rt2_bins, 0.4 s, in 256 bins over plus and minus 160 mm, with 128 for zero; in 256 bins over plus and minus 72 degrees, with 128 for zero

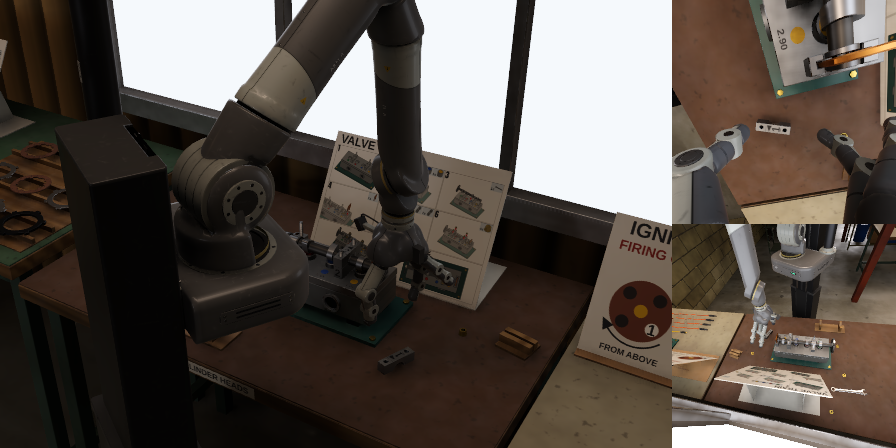R 415 85 119, -1 1 -100, 97 23 -1, 92, tips 0 -59 176, 30 124 157, 0 56 178, -30 125 157. Base. Camera -316 -1042 1078, 41 76 -51, 88 -47 0

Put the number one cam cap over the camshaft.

0 119 97 105 128 128 120 101 128 128 128 128 128 128 128 128 128 128 128 128 128 128 128
